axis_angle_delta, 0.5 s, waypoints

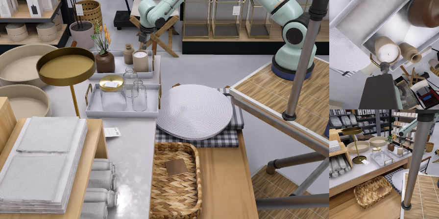R 840 279 393, 14 10 -98, 91 38 17, 40. Camera -326 1219 1276, 56 -52 -65, -68 -73 -1

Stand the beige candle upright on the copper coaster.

position: 0.3 0.2 -3.2; gripper: 0.0
